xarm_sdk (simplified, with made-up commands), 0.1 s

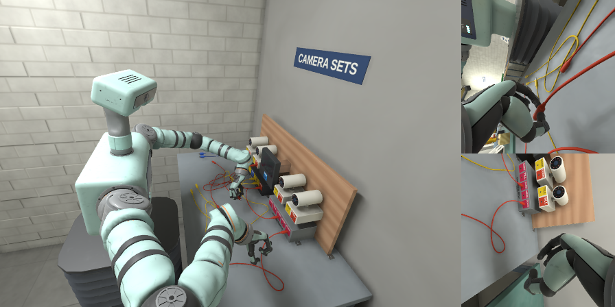R 411 -304 192, 20 -44 -88, 91 42 0, 11, tips 14 22 91, 15 56 92, 6 36 62. L 466 101 73, 22 -39 -89, 86 51 -1, 2, tips 14 -28 90, 17 -48 92, 6 -38 53. Base. Camera 182 -668 779, 25 84 -48, 96 -26 5
right.set_servo_cartesian([410.7, -304.4, 191.6, -179.7, 28.8, 114.7])
right.set_gripper_position(121)
right.move_thumb(14.2, 22.3, 90.6)
right.move_index(14.6, 56.3, 91.5)
right.move_middle(5.6, 36.4, 61.9)
left.set_servo_cartesian([466.5, 100.6, 72.6, -179.6, 26.6, 120.8])
left.set_gripper_position(19)
left.move_thumb(13.9, -28.4, 90.0)
left.move_index(17.1, -47.6, 92.4)
left.move_middle(5.7, -38.0, 52.6)
base.move(0.0, 0.0, 0.0)

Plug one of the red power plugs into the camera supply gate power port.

right.set_servo_cartesian([410.6, -304.5, 191.7, -179.7, 28.8, 114.7])
right.set_gripper_position(122)
right.move_thumb(14.4, 22.0, 90.5)
right.move_index(14.9, 56.3, 91.5)
right.move_middle(5.6, 36.7, 61.6)
left.set_servo_cartesian([492.0, 96.2, 71.9, -180.0, 26.0, 137.2])
left.set_gripper_position(0)
left.move_thumb(15.9, -39.9, 84.5)
left.move_index(17.4, -35.6, 84.8)
left.move_middle(5.7, -37.5, 53.3)
